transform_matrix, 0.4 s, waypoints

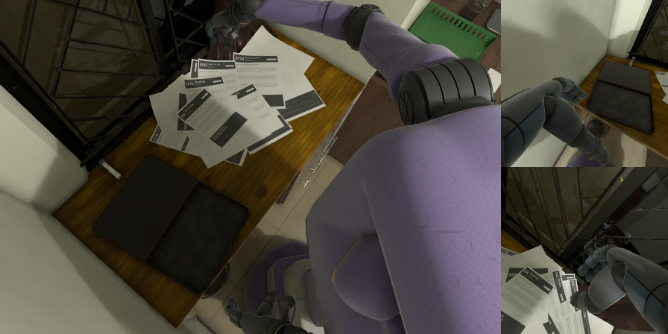R 313 -771 370, 1 0 -100, 71 -70 0, 31, tips 17 17 106, 26 64 107, 7 64 107. L 308 -21 306, -15 -57 -81, -96 -10 25, 83, tips 17 11 104, 26 -92 107, 7 -92 107. Camera 364 -20 1124, -10 -39 -92, -99 13 6
right matrix: 0.702 0.712 0.006 0.313 0.712 -0.702 0.004 -0.771 0.007 0.002 -1.000 0.370; gripper: 0.031; thumb: 0.017 0.017 0.106; index: 0.026 0.064 0.107; middle: 0.007 0.064 0.107
left matrix: 0.227 -0.962 -0.150 0.308 -0.813 -0.102 -0.573 -0.021 0.536 0.252 -0.806 0.306; gripper: 0.083; thumb: 0.017 0.011 0.104; index: 0.026 -0.092 0.107; middle: 0.007 -0.092 0.107

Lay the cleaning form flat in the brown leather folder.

right matrix: 0.702 0.712 0.006 0.312 0.712 -0.702 0.004 -0.771 0.007 0.002 -1.000 0.271; gripper: 0.032; thumb: 0.016 0.017 0.106
left matrix: 0.227 -0.962 -0.150 0.308 -0.813 -0.102 -0.573 -0.021 0.536 0.252 -0.806 0.207
